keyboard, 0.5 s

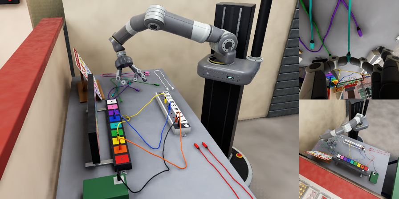R -129 654 1408, 28 87 -41, 96 -21 20, 4, tips 0 -16 159, 30 95 176, 0 11 161, -30 94 177. Base. Camera 1535, -1 48 88, 100 1 0

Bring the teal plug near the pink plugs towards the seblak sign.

> a4 f53 s3 k1 e1 l1 x4 thumb 0 -1 1 index 0 -1 0 middle 0 1 0
